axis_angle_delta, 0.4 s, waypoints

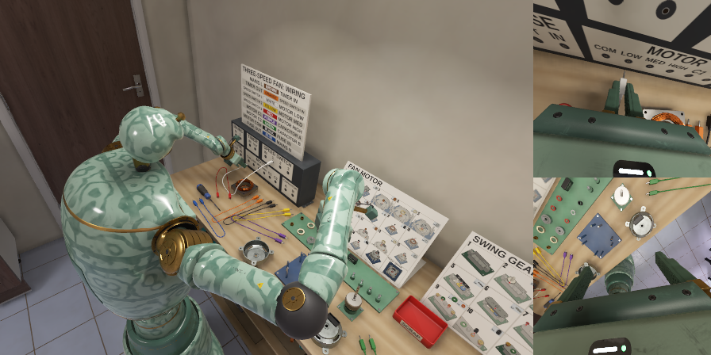R 402 -401 310, 0 1 -100, -47 -88 -1, 110. L 628 336 70, 65 -1 -76, 0 -100 1, 11. Base. Camera -72 -697 932, 51 61 -60, 79 -62 4

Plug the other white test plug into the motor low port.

right position: 0.0 0.0 0.1
left position: 0.6 0.1 0.0; rotation: -0.34 -0.40 0.85 0.2; gripper: 0.0
base: 0.0 0.0 0.0
